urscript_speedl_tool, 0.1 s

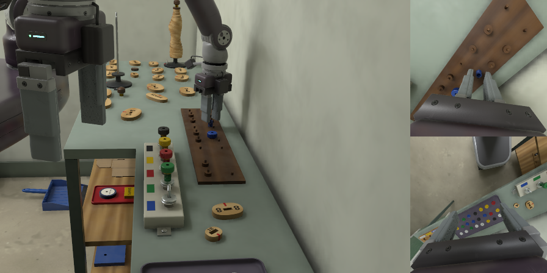R -136 178 423, 0 100 0, 20 0 98, 94. L 37 403 1100, -1 100 0, 79 1 61, 26. Base. Camera 442, 2 39 92, 100 -5 0

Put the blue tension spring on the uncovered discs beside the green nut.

speedl(in_tool([0.000, 0.000, 0.000, 0.00, 0.00, 0.00]), a=5) # right
rq_move(0) # right
speedl(in_tool([0.001, 0.001, 0.021, 0.00, 0.00, 0.00]), a=5) # left
rq_move(185) # left
set_base([0.000, 0.000, 0.00])
